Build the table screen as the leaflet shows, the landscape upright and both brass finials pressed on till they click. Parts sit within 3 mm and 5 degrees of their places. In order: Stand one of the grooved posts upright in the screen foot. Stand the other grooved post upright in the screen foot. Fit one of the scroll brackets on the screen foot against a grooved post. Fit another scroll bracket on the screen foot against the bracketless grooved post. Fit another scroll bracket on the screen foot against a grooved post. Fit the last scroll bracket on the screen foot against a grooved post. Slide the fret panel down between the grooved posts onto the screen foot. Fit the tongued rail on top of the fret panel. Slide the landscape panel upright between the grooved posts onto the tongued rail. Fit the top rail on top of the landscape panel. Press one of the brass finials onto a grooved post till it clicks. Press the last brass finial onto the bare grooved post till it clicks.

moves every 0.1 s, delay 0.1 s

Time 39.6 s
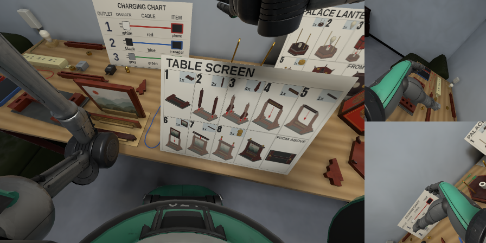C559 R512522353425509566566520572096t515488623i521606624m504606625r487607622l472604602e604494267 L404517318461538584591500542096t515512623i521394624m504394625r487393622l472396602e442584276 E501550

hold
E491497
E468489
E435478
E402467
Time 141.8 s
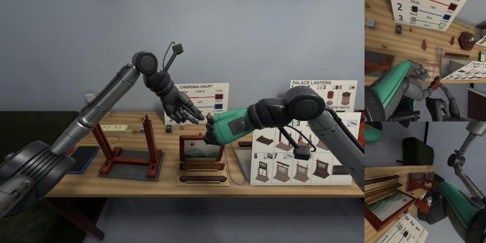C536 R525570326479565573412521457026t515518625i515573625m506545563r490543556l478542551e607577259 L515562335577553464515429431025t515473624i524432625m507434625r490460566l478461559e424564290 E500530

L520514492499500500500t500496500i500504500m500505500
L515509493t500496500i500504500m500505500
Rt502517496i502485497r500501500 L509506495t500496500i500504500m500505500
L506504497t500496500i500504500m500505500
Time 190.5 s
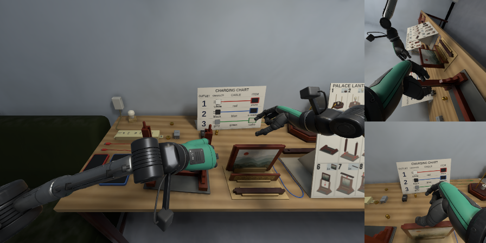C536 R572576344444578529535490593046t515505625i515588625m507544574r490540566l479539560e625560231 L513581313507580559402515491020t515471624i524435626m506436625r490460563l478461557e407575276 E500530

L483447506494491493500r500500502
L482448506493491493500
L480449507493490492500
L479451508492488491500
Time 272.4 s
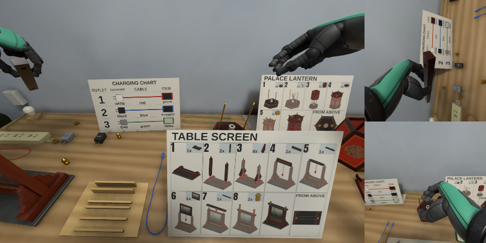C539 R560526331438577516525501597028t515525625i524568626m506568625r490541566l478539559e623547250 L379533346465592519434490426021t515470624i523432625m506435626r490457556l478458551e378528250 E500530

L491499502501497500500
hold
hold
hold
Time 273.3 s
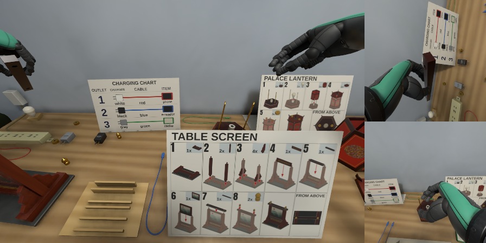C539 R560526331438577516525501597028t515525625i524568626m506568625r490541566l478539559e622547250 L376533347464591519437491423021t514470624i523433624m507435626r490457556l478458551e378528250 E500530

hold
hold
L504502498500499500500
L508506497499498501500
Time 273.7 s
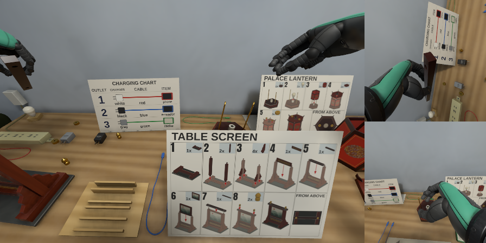C539 R560526331438577516525501597028t515525625i524568626m506568625r490541566l478539559e622547250 L376533347464591519437491423021t514470624i524433625m507435626r490457556l478458551e377528249 E500530

L512511496497497502500t501480493
L516514496496497502500
L523519494496496502500
L528524492496495502500
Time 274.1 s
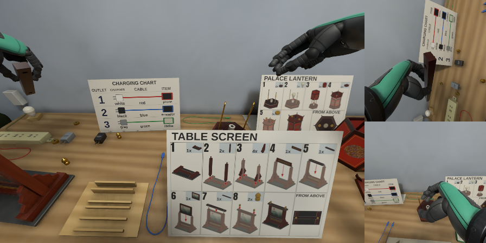C539 R560526331438577516525501597028t515525625i524568626m506568625r490541566l478539559e622547250 L382538345461591514440487421021t515470624i524433625m507435626r490457556l478458551e377530248 E500530

L533529491496494502500e497503495
L537532490496493502500e498502496
L539533489497493501500
L539534488499493500500
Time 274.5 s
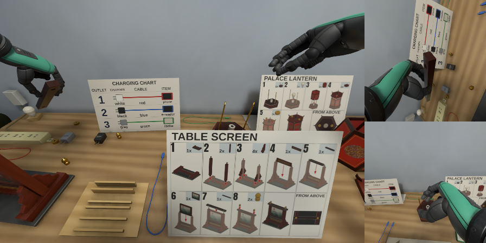C539 R560526331438577516525501597028t515525625i524568626m506568625r490541566l478539559e622547250 L396551341457590505449480416021t515470624i524432625m507435626r490457556l478458551e376531246 E500530

L539534488501492499500
L538535488502491498500
L537535488504490496500
L537534488505489495500
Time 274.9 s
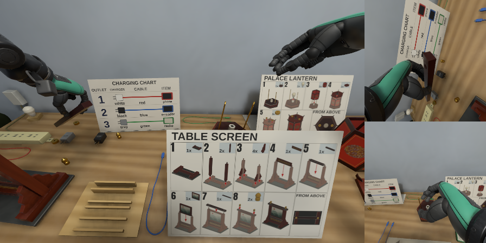C539 R560526331438577516525501597028t515525625i524568626m506568625r490541566l478539559e622547250 L413566336459591501459483410021t515470624i524432625m507435626r490457556l478458551e376534246 E500530

L532533489505489495500
L527531491505490495500
L520530494504492496500
L513527496503494497500
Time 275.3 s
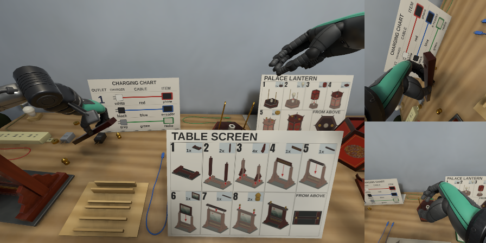C539 R560526331438577516525501597028t515525625i524568626m506568625r490541566l478539559e622547250 L426581332465594502473492404021t515470624i524432625m507435626r490457556l478458551e376538247 E500530

L508522497
L505518498500499499500t501481493
L505517499e501501503
L505517499500499500500e502500505
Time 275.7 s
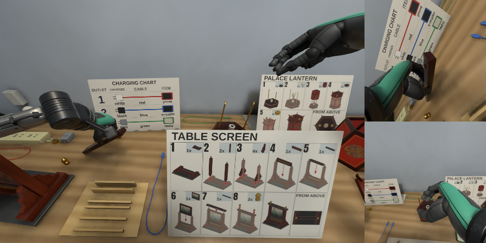C539 R560526331438577516525501597028t515525625i524568626m506568625r490541566l478539559e622547250 L430590331467594502477494403021t515470624i524432625m507435626r490457556l478458551e377539249 E500530

L508516499
L511518498500499500500
L511519497
L510520498499499500500
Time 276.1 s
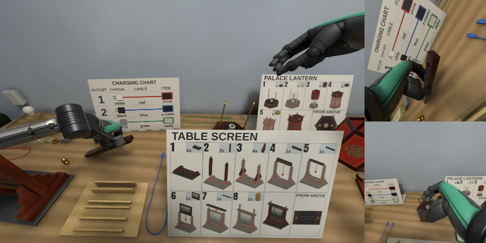C539 R560526331438577516525501597028t515525625i524568626m506568625r490541566l478539559e622547250 L433598330467594502478494403021t516470624i524432625m507436626r490457556l478458551e378541252 E500530

L509520498499499500500
L509520498
L507519499500499500500
L505517499
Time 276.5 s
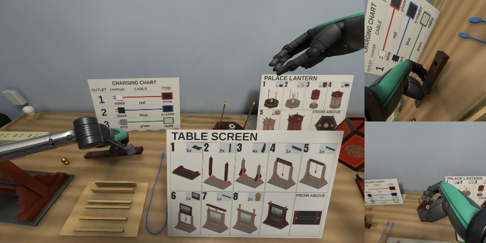C539 R560526331438577516525501597028t515525625i524568626m506568625r490541566l478539559e622547250 L437607330466594501479493402021t516470624i524432625m507436625r490457556l478458551e380544256 E500530

L503513499500499500500
L502508499t500484496i500501500m498515493
L501505500t499488497i500499500m498514494
hold
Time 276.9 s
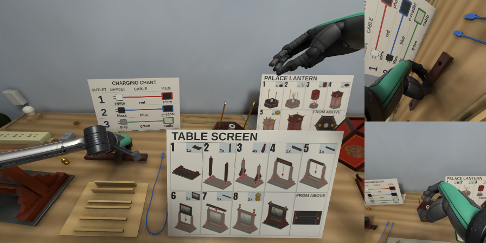C539 R560526331438577516525501597028t515525625i524568626m506568625r490541566l478539559e622547250 L438612329466594500480493402022t516471624i524432625m506436625r490457556l478458551e381546257 E500530

L500500500t500484495i500501499
Lt500482495i499505499
Lt500480493i499507498m500515493
hold
L500500500i499505499
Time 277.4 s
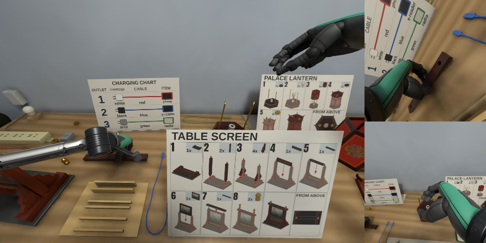C539 R560526331438577516525501597028t515525625i524568626m506568625r490541566l478539559e622547250 L438612329466594500480493402021t516471624i523433624m505437625r490457556l478458551e381546257 E500530

L500502500
L500504499499500500500
L500504499
L500504500
L500503500
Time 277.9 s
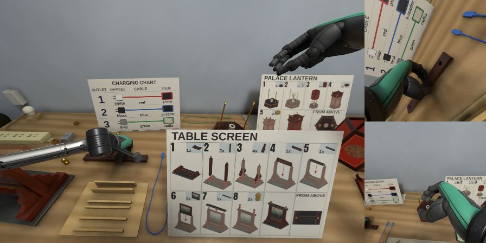C539 R560526331438577516525501597028t515525625i524568626m506568625r490541566l478539559e622547250 L438614329466594500480492402021t516471624i523433625m506437625r490457556l478458551e381547258 E500530

L500502500
hold
hold
Lt499480494
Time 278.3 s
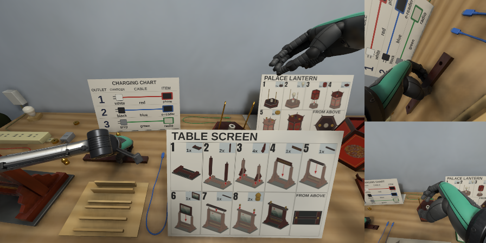C539 R560526331438577516525501597028t515525625i524568626m506568625r490541566l478539559e622547250 L438615329466594500480492402021t515471624i523433625m506437625r490457556l478458551e381547258 E500530

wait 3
L500500500
hold
Lt498480493m500514494
hold
hold
Lt499490497i500502499m500508497
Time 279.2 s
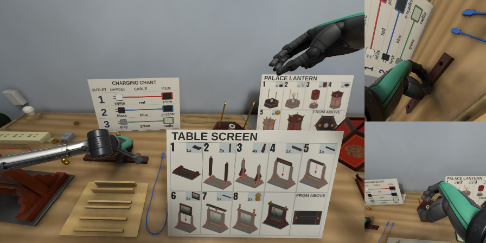C539 R560526331438577516525501597028t515525625i524568626m506568625r490541566l478539559e622547250 L438615330466594499480492402021t515471624i523433625m506436625r490457556l478458551e382547258 E500530

Lt501500500i500499500m500501500
Lt500501500m500499500
L500499500500499499500t500501500i500498500m500498500
L497499500501498497500t500501499i500497500m500498499
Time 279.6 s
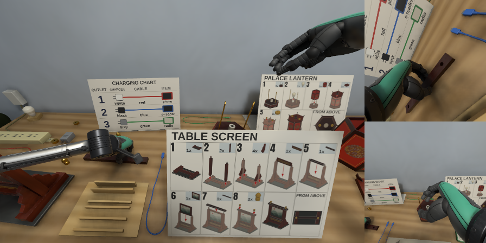C539 R560526331438577516525501597028t515525625i524568626m506568625r490541566l478539559e622547250 L438615330466594499480492402025t515473625i523432624m506435626r490457556l478458551e381547258 E500530

L495498500501497495500t500502499i500497500m499498499
L491497500501495492500t500510500i500491501m500490500r500502503l500500502
L489497500502494489500r500503504l500501503
L487497500502493487500t500507501i501495501r500502507l501503504
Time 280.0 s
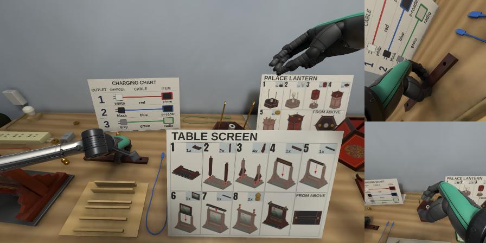C539 R560526331438577516525501597028t515525625i524568626m506568625r490541566l478539559e622547250 L436615330475597499485496401037t515478624i523425625m506429625r490458557l478459552e378546252 E500530

L488497499501493487500t500502500i501500500l501502505
L489498499501494490500r500501503l500500503
L492499500501496493500r500500502l500500503
L495500500501498495500r500500502
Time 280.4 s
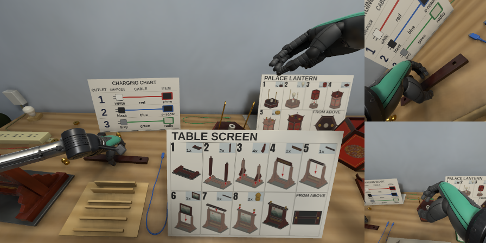C539 R560526331438577516525501597028t515525625i524568626m506568625r490541566l478539559e622547250 L432614329492600500494499400044t515482624i524423625m506424625r490460563l478460557e376544245 E500530

Lr500500502l501500502
L499500500500499499500r500500502
hold
Ll500500501
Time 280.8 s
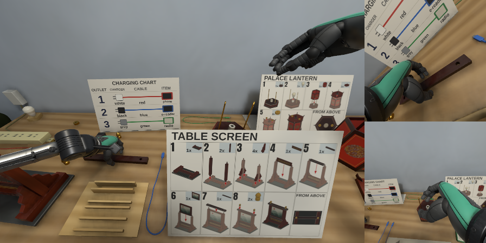C539 R560526331438577516525501597028t515525625i524568626m506568625r490541566l478539559e622547250 L431614330495600500496500400044t515482624i524424625m506424625r490460566l479461559e375544244 E500530

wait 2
L500502500500501500500t500495500i500505500m500505500
L500504501
L500505501500501500500i500505500m500505500
L500504501500501500500t500496500i500505500m500505500
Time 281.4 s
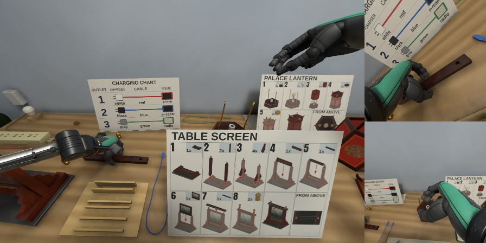C539 R560526331438577516525501597028t515525625i524568626m506568625r490541566l478539559e622547250 L431615330495600500495500400036t515478624i524428625m506428625r490460566l478461560e375545244 E500530

L500503500i500505500m500505500
Lt500497500i500505500m500505500
Lt500496500i500505500m500505500
Li500505500m501500500
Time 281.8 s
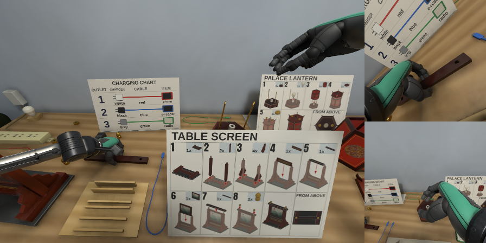C539 R560526331438577516525501597028t515525625i524568626m506568625r490541566l478539559e622547250 L431616330495600500494500400026t515475624i524434625m506434625r490460566l478461560e375545245 E500530

Lt500496500i500505500m500499500
Li499502499m500503499
Lt501487497i499506498m499508498r500500498l501500498
Lt502479493i498510496m500512496r500500497
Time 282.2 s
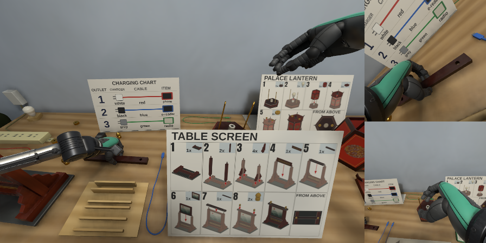C539 R560526331438577516525501597028t515525625i524568626m506568625r490541566l478539559e622547250 L431616330495600500494500400023t515473625i524436625m506436625r490460566l479461559e375545245 E500530

Lt502476491i498512496m500511495l501500497
Lt502476492i498513496m500512495r500500497
Lr500500497l501500497
Lr500500497
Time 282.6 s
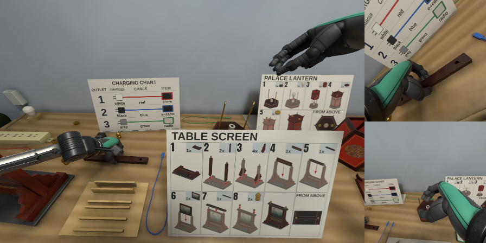C539 R560526331438577516525501597028t515525625i524568626m506568625r490541566l478539559e622547250 L431616330495600500494500400021t516472624i524437625m507437625r490460562l479461556e375545245 E500530

L500499500r500500497l500500498
L500492500r500500497l500500498
L500484500
L500474500r500499498l500499498
